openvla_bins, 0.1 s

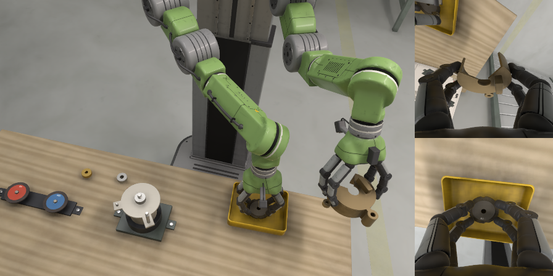R 135 178 926, 3 70 71, -100 -3 7, 35, tips 19 -24 146, 18 27 147, -18 27 146, -18 -28 147. L 312 118 768, 3 87 50, 98 -13 15, 80, tips 18 49 146, 18 -47 147, -18 -47 146, -18 49 147. Base. Camera 859, 3 -62 -78

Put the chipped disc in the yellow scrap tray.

128 128 128 128 128 128 41 128 128 128 128 128 128 128 128 128 128 128 128 128 128 128 128 128 128 132 128 128 128 128 128 128 128 128 128 128 128 128 128 128 128
